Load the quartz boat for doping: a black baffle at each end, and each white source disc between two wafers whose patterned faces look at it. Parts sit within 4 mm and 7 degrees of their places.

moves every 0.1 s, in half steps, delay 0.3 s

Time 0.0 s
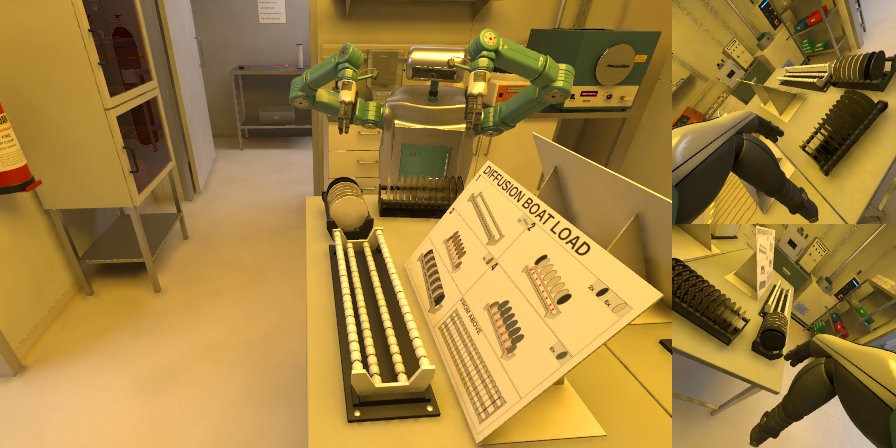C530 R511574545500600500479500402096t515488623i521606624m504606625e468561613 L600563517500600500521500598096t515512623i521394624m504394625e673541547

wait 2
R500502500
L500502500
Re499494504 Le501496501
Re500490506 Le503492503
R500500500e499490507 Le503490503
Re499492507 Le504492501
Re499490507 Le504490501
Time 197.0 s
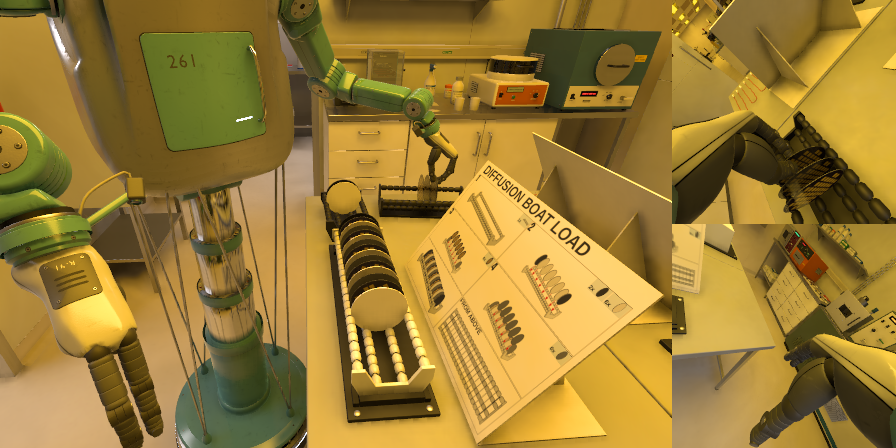C530 R451574304500600500564500423096t515488623i521606624m504606625e370493324 L575599494486599500401486505000t515461624i521446625m504446625e494536528

L493488501498500470500t501490496i500504497m500502498
L493484501497500472500t501491497
L494472500498500482500
L499456499t500493498
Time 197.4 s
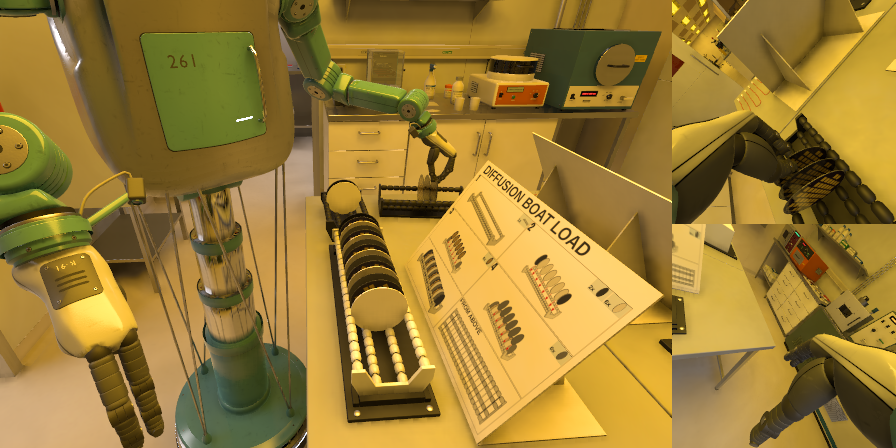C530 R451574304500600500564500423096t515488623i521606624m504606625e370493324 L575599494498600500400498505000t515460624i521447625m504447624e486538528

L501434499e507474524
L499416496499502501500i499505499
L490410479493508501500
L481416459486516503500
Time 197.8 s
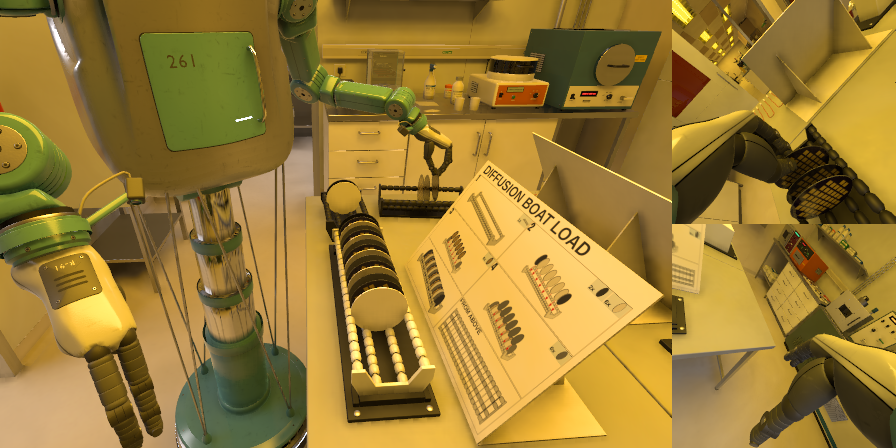C530 R451574304500600500564500423096t515488623i521606624m504606625e370493324 L575591494509600499401509505000t516459624i521447624m504447625e482536530

L474436441480522503500i500506498m500504499
L468458427476526505500
L467474420477528506500
L467484414479530507500t501492497
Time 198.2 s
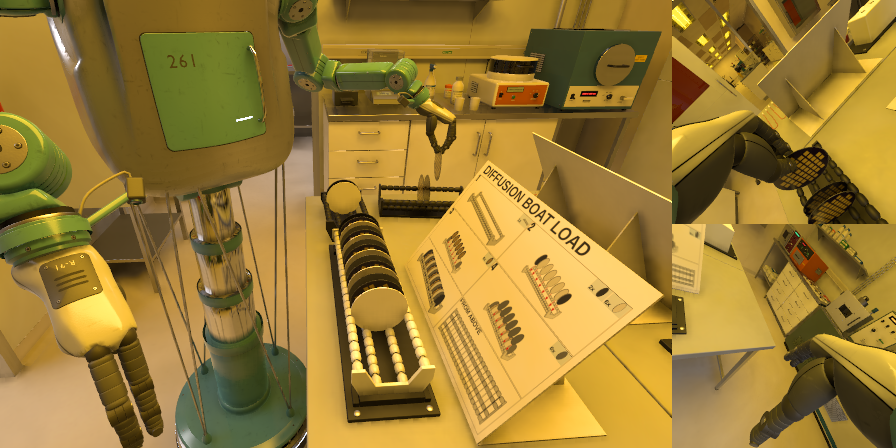C530 R451574304500600500564500423096t515488623i521606624m504606625e370493324 L572572488508599492401509513000t515459624i521447625m504447625e483530536

L466492408479532507500
L466498403482532507500e538496495
L465500401485532507500e547498490
L465498401487532507500
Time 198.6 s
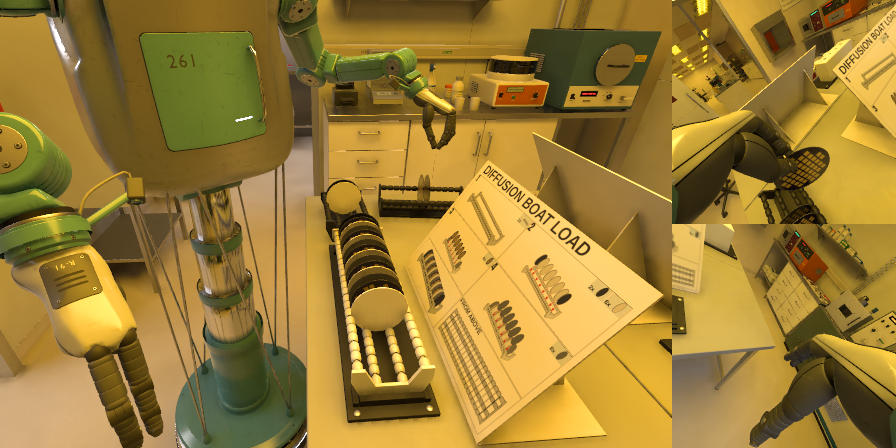C530 R451574304500600500564500423096t515488623i521606624m504606625e370493324 L564567469500597475406508532000t515459624i521448625m504448625e487529536

L465498399492532506500
L465498399494532503500
L465498399497532503500
L465498399499532501500
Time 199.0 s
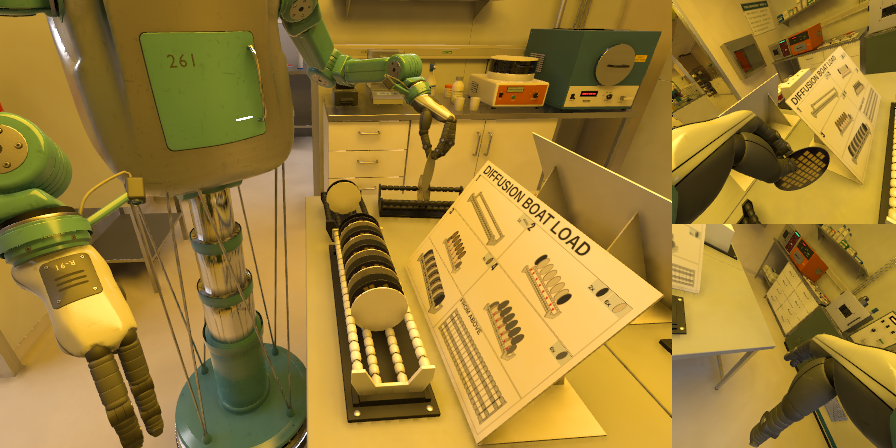C530 R451574304500600500564500423096t515488623i521606624m504606625e370493324 L556566447488593466416508553000t515459624i521448625m504448625e499529532

L465498399500530500500
L464496397501530496500
L462496396503530494500
L459496396504530493500e541534403
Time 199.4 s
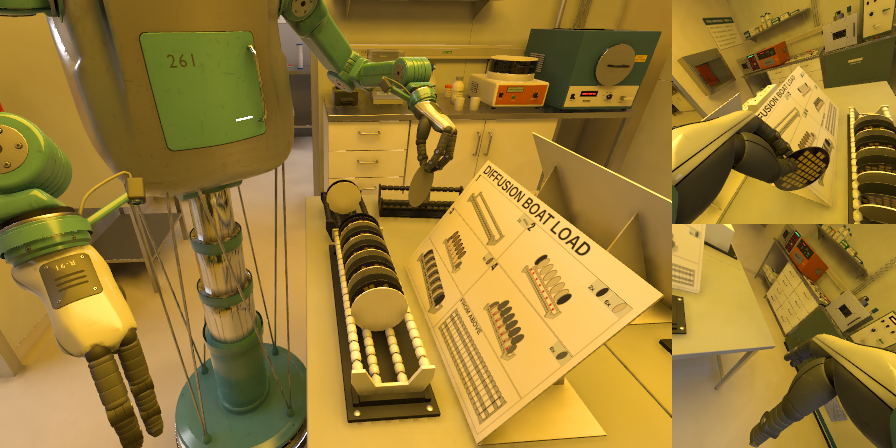C530 R451574304500600500564500423096t515488623i521606624m504606625e370493324 L548566425478593469431508572000t515459624i521448625m504448625e515531521

L459494396504530490500
L458494397504530487500
L456494399505528483500
L454494399507528482500
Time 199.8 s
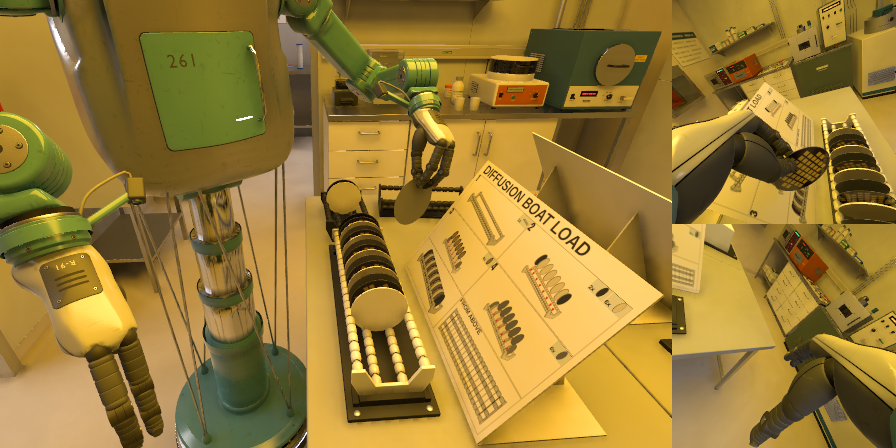C530 R451574304500600500564500423096t515488623i521606624m504606625e370493324 L540565402476595478449508586000t515459624i521448625m504448625e525537501

L452496400505530480500
L452502403504530479500
L452518409503526477500
L457538418501524476500
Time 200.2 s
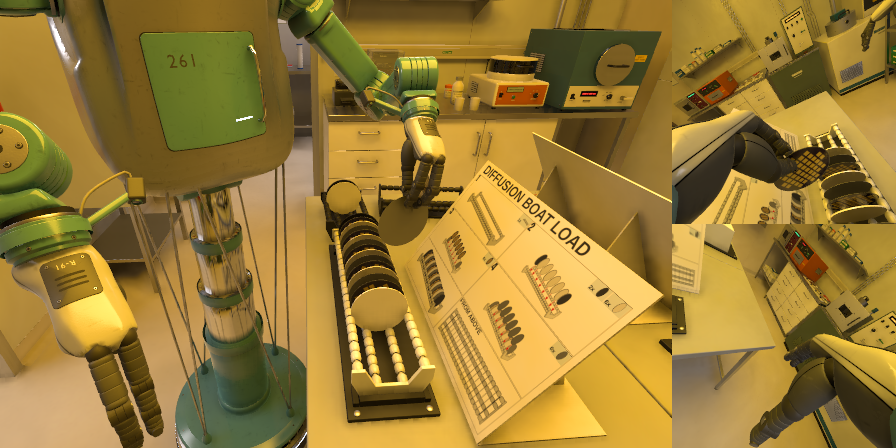C530 R451574304500600500564500423096t515488623i521606624m504606625e370493324 L531564380484598487470508595000t515459624i521448625m504448625e528541476

L471568447500516483500
L486590478500506492500
L496590496499502499500
L500574503
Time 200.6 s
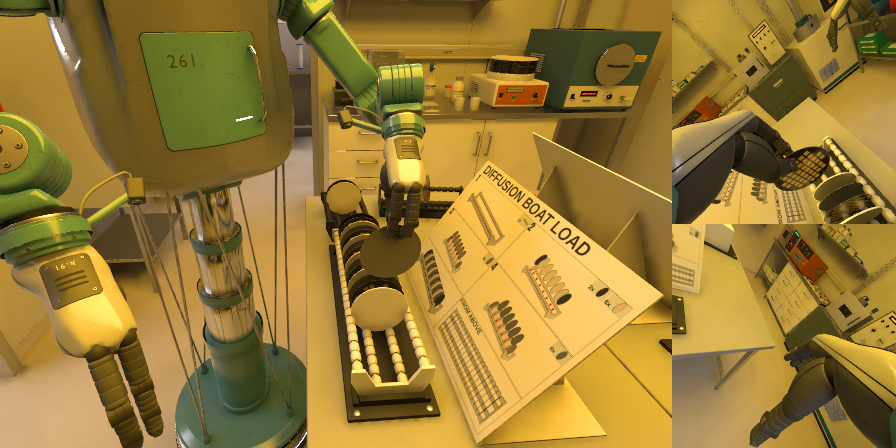C530 R451574304500600500564500423096t515488623i521606624m504606625e370493324 L522570362499600492491508599000t515459624i521448625m504448625e524542459

L500550503
L500530500
L500516500
hold
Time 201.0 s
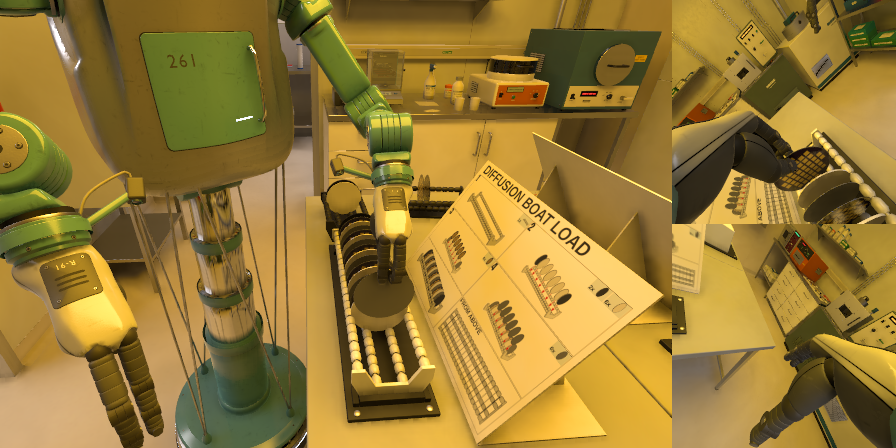C530 R451574304500600500564500423096t515488623i521606624m504606625e370493324 L521588360500600492493508599000t515459624i521448625m504448625e519546460

hold
hold
L500508500503502500500
L499516501
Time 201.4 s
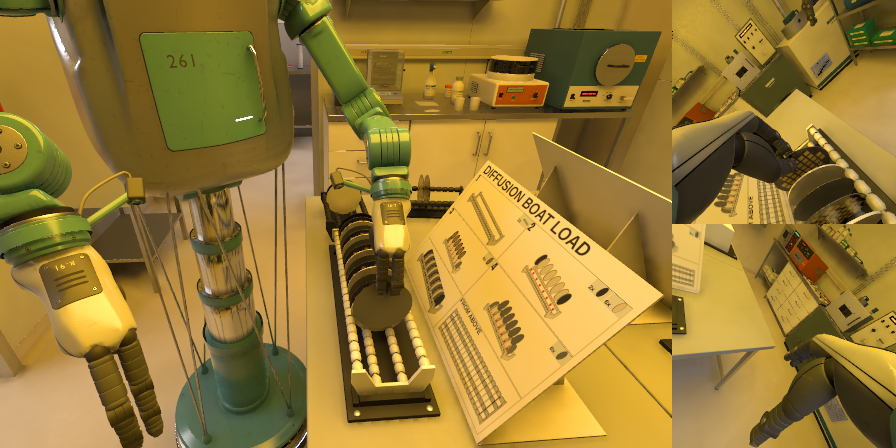C530 R451574304500600500564500423096t515488623i521606624m504606625e370493324 L521591360500600491493509599000t515459624i521448625m504448625e519546461

L499520501
L500520500503500500500
L501518499511500500500
L501516496521500501500
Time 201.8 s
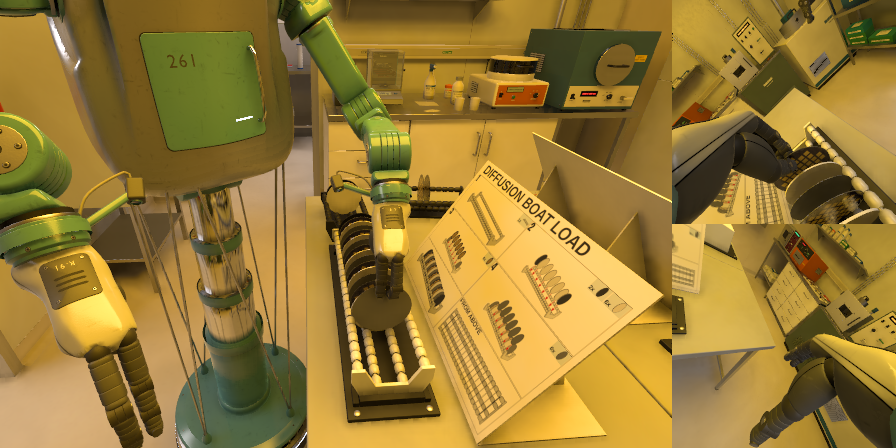C530 R451574304500600500564500423096t515488623i521606624m504606625e370493324 L521593360500600493494507600000t515459624i521448625m504448625e518546460

L500514494527500501500
L500508494527500501500
L500502497518500501500
L500500500
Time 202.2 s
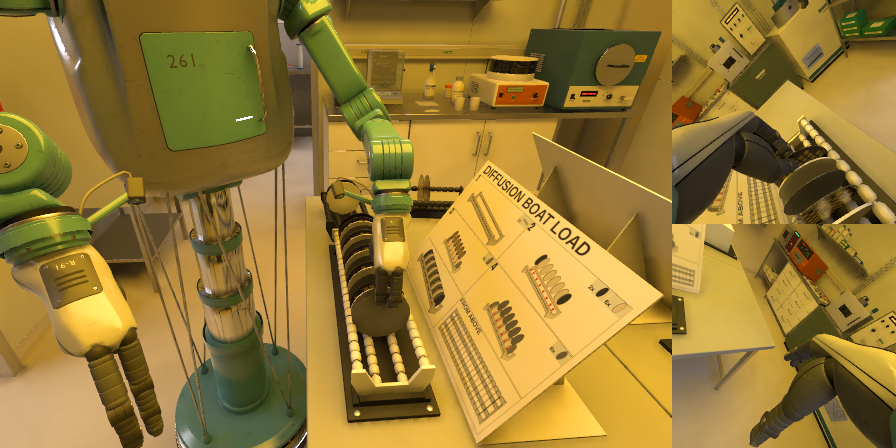C530 R451574304500600500564500423096t515488623i521606624m504606625e370493324 L521597360500600506494494600000t515459624i521448625m504448625e518545453

hold
hold
Lt501494498i499505498
Lt500498499i500502499m500501499
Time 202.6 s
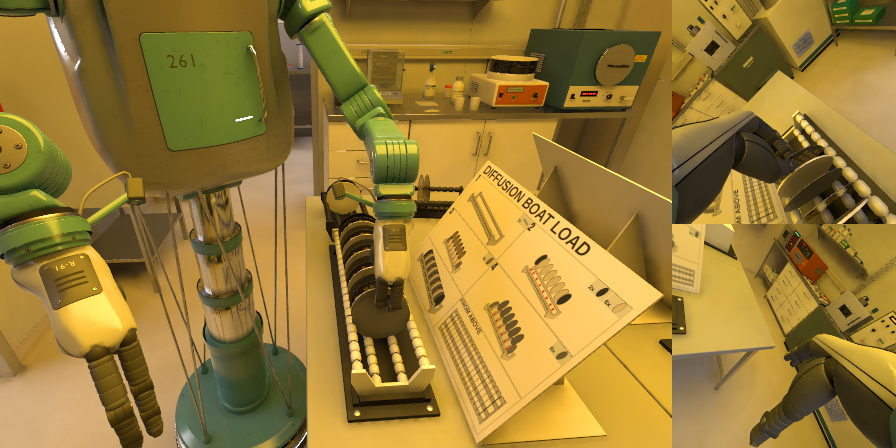C530 R451574304500600500564500423096t515488623i521606624m504606625e370493324 L521597360499599514494486599000t515460624i521448625m504448625e518543449

Lt500501500i500499500m500499500
Lt500501500i500498500m500498500
Lt500501500i500497500m500498500
Lt500502500i500497500m500497500
hold
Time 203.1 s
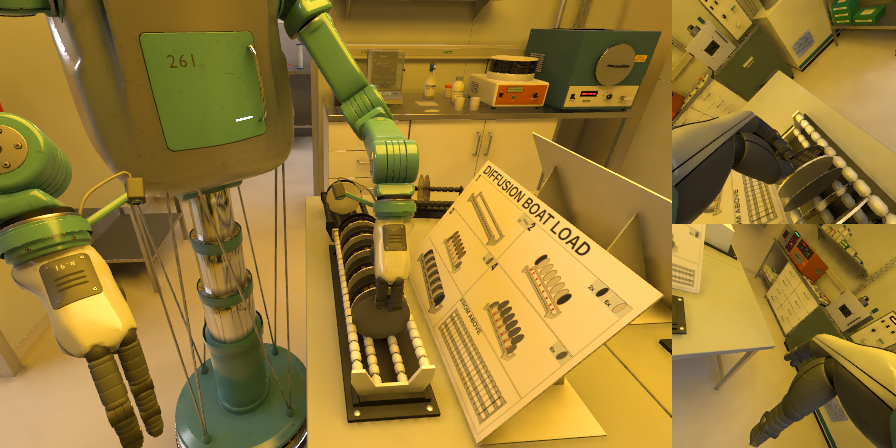C530 R451574304500600500564500423096t515488623i521606624m504606625e370493324 L521597360499599514494486599000t515461624i521447625m504447625e518543449

Lt500503500i500499500
hold
L500500497t500503500
hold
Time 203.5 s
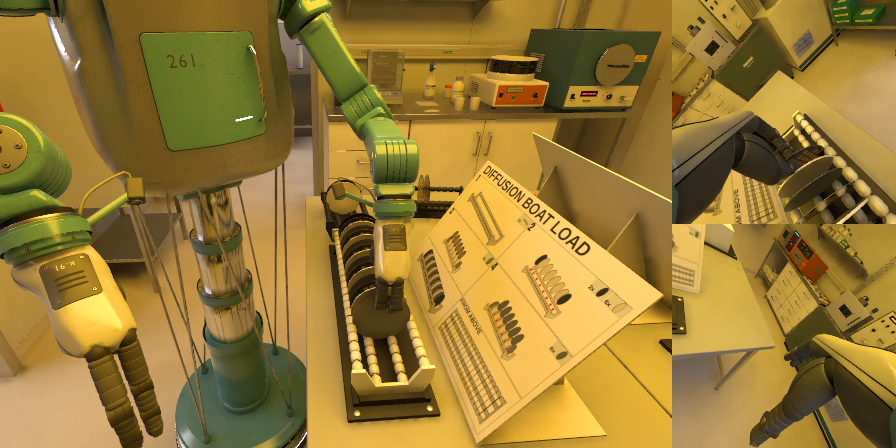C530 R451574304500600500564500423096t515488623i521606624m504606625e370493324 L521597360499599514494486599002t515462623i521444625m504444625e518543449

L500500497
L500498497t500502501
L500490500
L500480500t500500501
L501460501t500498500i500499500m500499500
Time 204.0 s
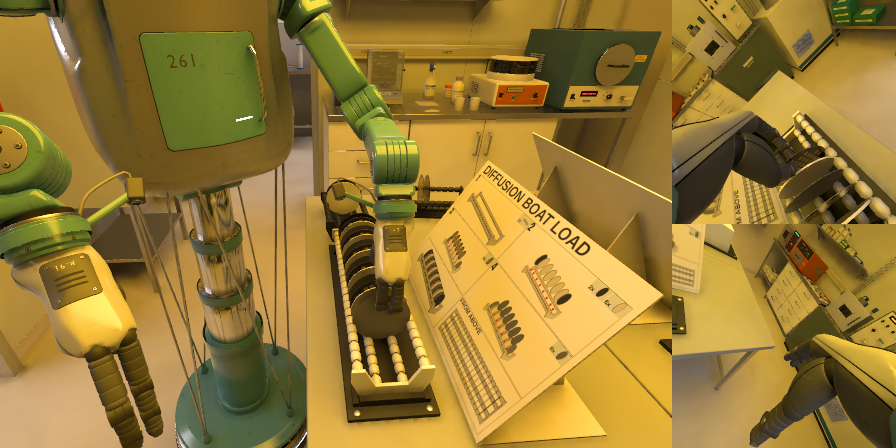C530 R451574304500600500564500423096t515488623i521606624m504606625e370493324 L521597360499599514494486599004t515464623i521444625m504444625e518543448

L503440506500504500500m500498500
L509422520499510501500t500499500i500498501
L513410535500516503500
L519412555501522504500t500501500
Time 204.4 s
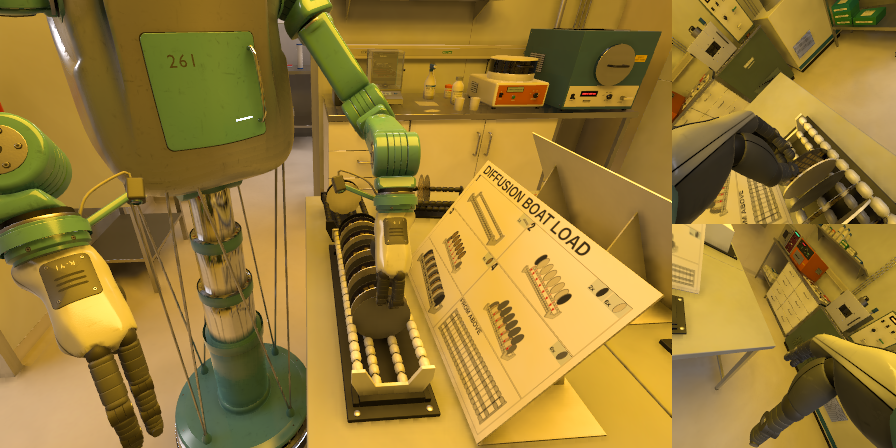C530 R451574304500600500564500423096t515488623i521606624m504606625e370493324 L521591360499599514494486599005t515464624i521444625m504443625e520541449

L525418566501526507500
L528428575501530507500
L529436582501534507500
L533446589504536507500
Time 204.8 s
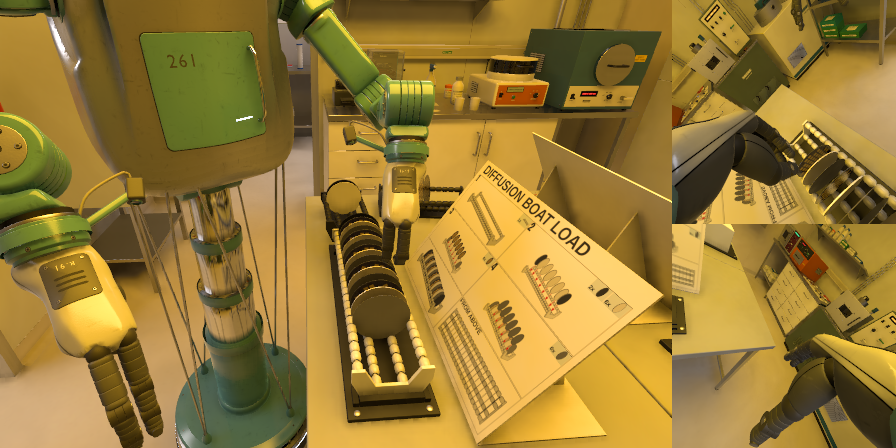C530 R451574304500600500564500423096t515488623i521606624m504606625e370493324 L524572369499599514508486599007t515464624i521442626m504442625e530536457

L535456593504536507500
L535464596504536507500
L536470597506536508500
L536478600506536508500
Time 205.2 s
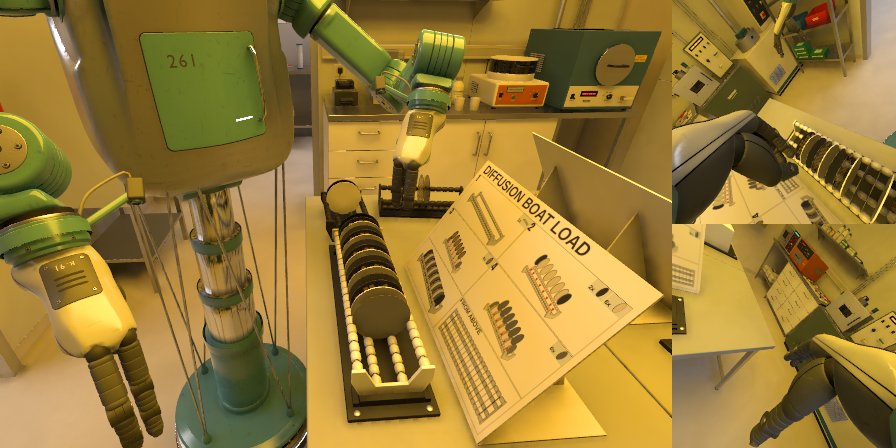C530 R451574304500600500564500423096t515488623i521606624m504606625e370493324 L530559387499599515533486594007t515464624i521442626m504442625e538529471

L538484601504536507500
L538492601506536506500
L538500601507536507500
L538510601507536507500
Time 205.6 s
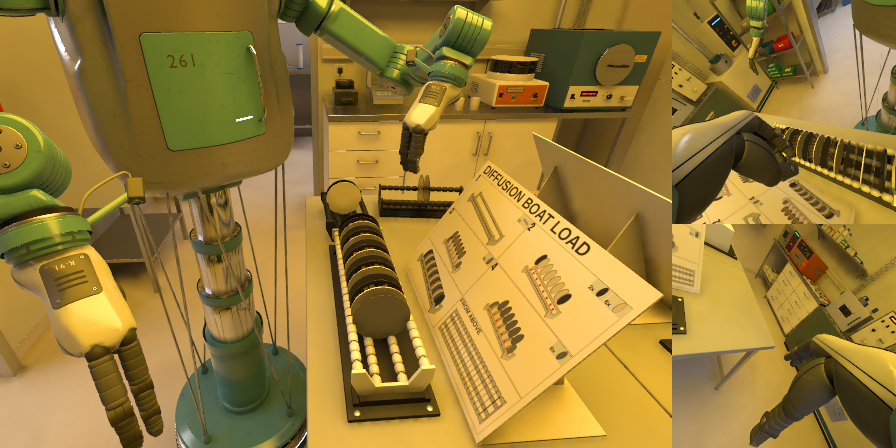C530 R451574304500600500564500423096t515488623i521606624m504606625e370493324 L538553409498598518557486581007t515464624i521442626m504442625e542522486

L536518603506536506500
L535524601507536504500
L535530599507536504500
L532536596507536504500
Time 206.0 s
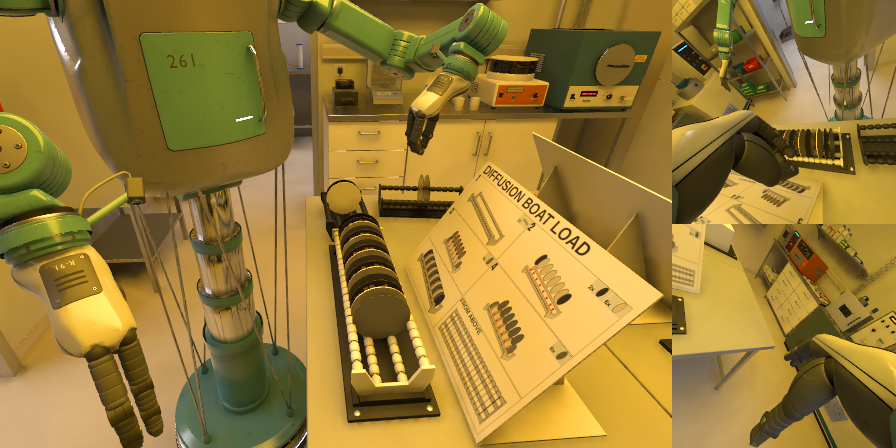C530 R451574304500600500564500423096t515488623i521606624m504606625e370493324 L546554431500598522577486562007t515464624i521442626m504442625e542516499

L532542593509536503500
L531548592507536501500
L529552590507536501500
L528556586507536501500
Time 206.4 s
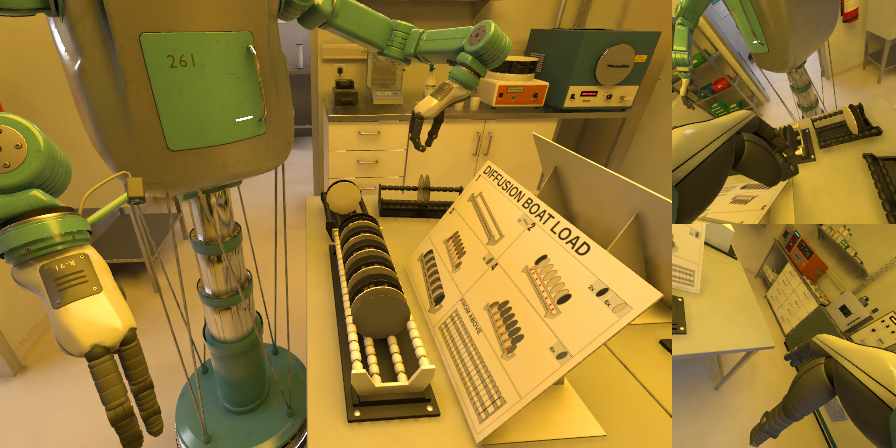C530 R451574304500600500564500423096t515488623i521606624m504606625e370493324 L553561452503597525591487539007t515464624i521442626m504442625e540510507

L526560585507534501500
L525566580507534499500
L522570575507532499500
L516566558504524499500
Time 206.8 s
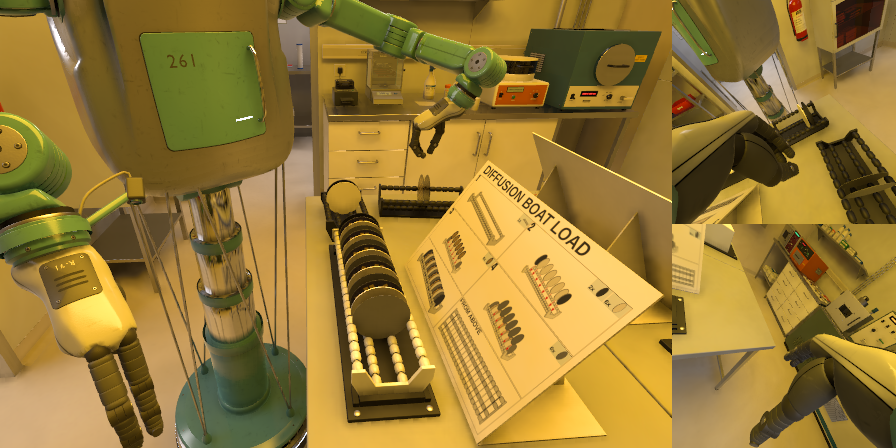C530 R451574304500600500564500423096t515488623i521606624m504606625e370493324 L559573472509596528598487513007t515464624i521442626m504442625e539508512

L509558540503514500500
L503542520
L500526508
L500512503
